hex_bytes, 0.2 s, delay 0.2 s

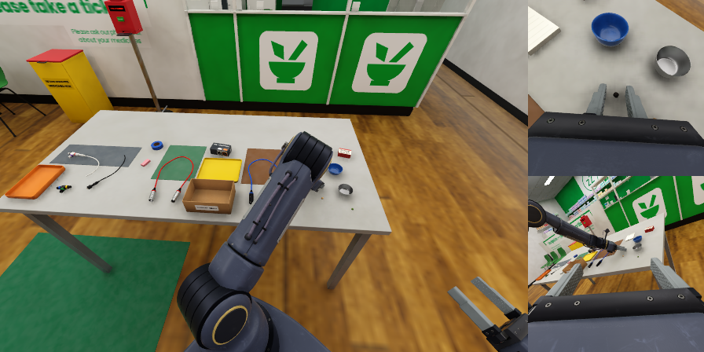R 448 521 159, -36 7 93, 87 39 31, 110. L 237 716 649, 58 71 39, 56 -1 -83, 30. Camera 734, 0 72 69, 100 0 0

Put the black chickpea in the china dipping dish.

8008008008008008000008027F7808800800800EA0
